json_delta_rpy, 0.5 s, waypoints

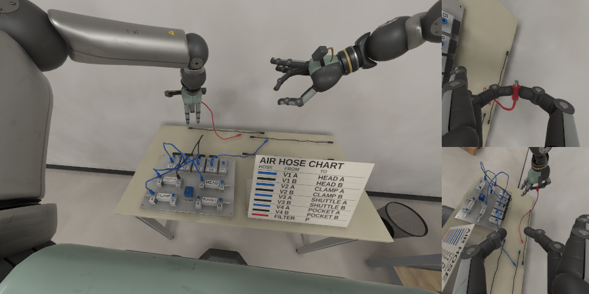R 573 -137 1315, 14 76 -64, 84 25 48, 30, tips 0 -24 145, 23 101 131, 0 23 147, -23 99 133. L 702 202 1180, 56 29 -77, 75 21 63, 5, tips 0 13 128, 23 -87 141, 0 -10 129, -23 -87 142. Base. Head 6 49. Camera 133 6 1554, 65 7 -76, 10 -99 0

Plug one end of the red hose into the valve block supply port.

{"right": {"position": {"x": 59.2, "y": 51.7, "z": 0.8}, "rotation": {"roll": -5.4, "pitch": 31.7, "yaw": -15.4}, "grip": 0.24, "thumb": {"thumb_x": 0.0, "thumb_y": -0.8, "thumb_z": 0.1}, "index": {"index_x": 0.0, "index_y": 2.3, "index_z": -2.2}, "middle": {"middle_x": 0.0, "middle_y": 0.6, "middle_z": -0.6}, "ring": {"ring_x": 0.0, "ring_y": 4.1, "ring_z": -3.7}}, "left": {"position": {"x": -33.6, "y": -136.8, "z": 61.3}, "rotation": {"roll": -5.3, "pitch": -30.5, "yaw": -8.5}, "grip": 0.00, "thumb": {"thumb_x": 0.0, "thumb_y": -13.7, "thumb_z": -8.7}, "index": {"index_x": 0.0, "index_y": 0.1, "index_z": 0.1}, "middle": {"middle_x": 0.0, "middle_y": 22.0, "middle_z": -15.0}, "ring": {"ring_x": 0.0, "ring_y": -2.5, "ring_z": -1.7}}, "base": {"forward": -0.1, "left": 0.1, "turn_left": 0.0}, "head": {"pan": 0.1, "tilt": -0.1}}
